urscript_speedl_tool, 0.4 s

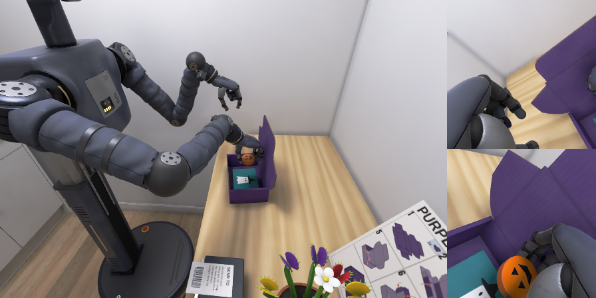R 75 528 684, 4 100 1, 88 -4 47, 49, tips 15 16 125, 21 79 125, 5 80 125, -12 74 122, -28 75 109. L 21 361 819, 14 99 1, -99 14 -4, 18, tips 15 -23 125, 15 -70 125, 6 -43 74, -10 -40 66, -22 -39 60. Base. Camera 660, -2 57 82, 100 4 0

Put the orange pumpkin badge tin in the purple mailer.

speedl(in_tool([0.081, 0.028, 0.044, 0.09, 0.02, -0.12]), a=5) # right
rq_move(165) # right
set_thumb([0.000, 0.000, 0.000]) # right
set_index([0.000, 0.000, 0.000]) # right
set_middle([0.000, 0.000, 0.000]) # right
set_ring([0.000, 0.000, 0.000]) # right
set_little([0.000, 0.000, 0.000]) # right
speedl(in_tool([0.000, 0.000, 0.000, 0.00, 0.00, 0.00]), a=5) # left
rq_move(207) # left
set_thumb([0.000, 0.000, 0.000]) # left
set_index([0.000, 0.000, 0.000]) # left
set_middle([0.000, 0.000, 0.000]) # left
set_ring([0.000, 0.000, 0.000]) # left
set_little([0.000, 0.000, 0.000]) # left
set_base([0.000, 0.000, 0.000])
